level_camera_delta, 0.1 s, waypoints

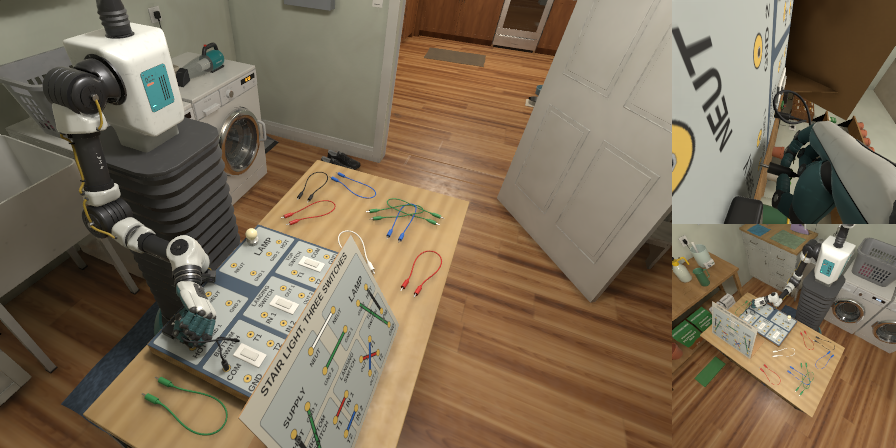R -314 760 421, -31 47 -83, 89 -17 -43, 1, tips 17 34 106, 20 56 108, 6 45 63, -10 43 56, -22 42 51. Base. Camera 830, 2 67 74, 100 -3 0

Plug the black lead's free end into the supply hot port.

R500502502502500499499t501506497i500493496m500500499r501499500l501500500 B500500500
